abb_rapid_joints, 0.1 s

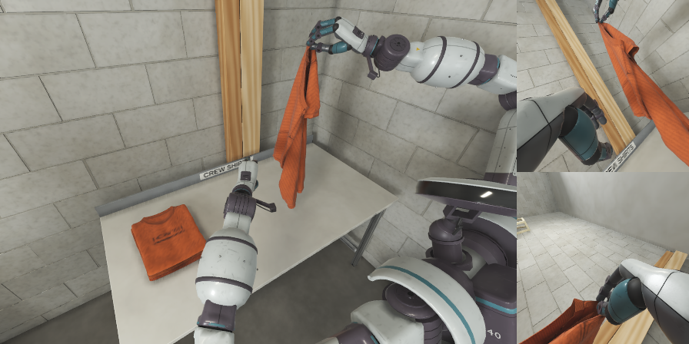R joints 11 146 52 97 14 -10 104, 755 7 856, 86 37 -36, 13 53 84, 0, tips 23 54 151, 31 70 154, 6 67 153. L joints 97 84 -51 124 82 -22 17, 700 285 422, 58 -42 -70, -60 36 -72, 41, tips 21 -28 153, 30 -89 155, 6 -89 155. Torso joints 389. Base. Camera 83 661 1004, 66 -43 -61, -53 -84 2
T_ROB_R: MoveAbsJ [10.6,146.4,52.5,96.7,13.9,-9.8,104.2], vmax, fine, tool0;
T_ROB_R: g_MoveTo 0.0;
T_ROB_R: Set_thumb [23.3,53.8,150.9];
T_ROB_R: Set_index [30.9,70.1,154.2];
T_ROB_R: Set_middle [6.3,66.5,153.1];
T_ROB_L: MoveAbsJ [97.1,83.8,-50.9,123.5,81.8,-22.2,16.9], vmax, fine, tool0;
T_ROB_L: g_MoveTo 40.6;
T_ROB_L: Set_thumb [20.8,-27.7,153.3];
T_ROB_L: Set_index [29.9,-88.6,154.7];
T_ROB_L: Set_middle [6.0,-88.7,155.0];
Set_torso [389.1];
Set_base [0.0,0.0,0.0];

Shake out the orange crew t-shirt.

T_ROB_R: MoveAbsJ [9.8,146.7,54.6,97.1,24.7,-16.1,97.4], vmax, fine, tool0;
T_ROB_R: Set_thumb [24.1,70.3,144.1];
T_ROB_R: Set_index [29.3,56.0,148.6];
T_ROB_R: Set_middle [6.7,61.8,150.8];
T_ROB_L: MoveAbsJ [94.4,85.6,-52.9,125.3,84.8,-19.5,13.7], vmax, fine, tool0;
T_ROB_L: g_MoveTo 42.4;
T_ROB_L: Set_thumb [21.3,-27.1,153.3];
T_ROB_L: Set_index [29.9,-89.5,154.7];
T_ROB_L: Set_middle [6.0,-89.7,154.9];
Set_base [0.0,0.2,0.0];
